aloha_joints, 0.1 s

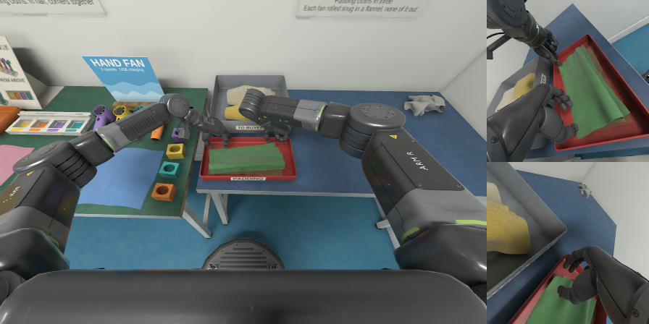R joints 79 12 -96 68 -123 105 -45, 541 -125 833, -3 0 -100, 22 -98 -1, 36, tips 15 21 124, 24 72 125, 6 72 125, -10 40 66, -21 39 60. L joints 65 36 -73 81 93 -59 -43, 511 105 832, -3 0 -100, -21 98 1, 36, tips 15 -21 124, 23 -72 125, 6 -72 126, -10 -40 66, -21 -39 59. Torso joints 295. Base. Head 0 55. Camera 84 1 1373, 54 0 -84, 0 -100 0
[1.130, 0.621, -1.268, 1.405, 1.627, -1.028, -0.746, 0.37, 0.015, -0.021, 0.124, 0.023, -0.072, 0.125, 0.006, -0.072, 0.126, -0.010, -0.040, 0.066, -0.021, -0.039, 0.059, 1.377, 0.201, -1.669, 1.193, -2.155, 1.834, -0.791, 0.37, 0.015, 0.021, 0.124, 0.024, 0.072, 0.125, 0.006, 0.072, 0.125, -0.010, 0.040, 0.066, -0.021, 0.039, 0.060, 0.295, 0.000, 0.000, 0.000, 0.001, 0.960]

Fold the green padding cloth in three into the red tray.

[1.120, 0.599, -1.259, 1.359, 1.654, -1.047, -0.869, 0.37, 0.015, -0.021, 0.124, 0.024, -0.072, 0.125, 0.006, -0.072, 0.126, -0.010, -0.040, 0.067, -0.021, -0.039, 0.059, 1.361, 0.173, -1.662, 1.127, -2.159, 1.833, -0.738, 0.37, 0.015, 0.022, 0.124, 0.024, 0.072, 0.125, 0.006, 0.072, 0.125, -0.010, 0.040, 0.066, -0.021, 0.039, 0.060, 0.295, 0.000, 0.000, 0.000, 0.001, 0.957]
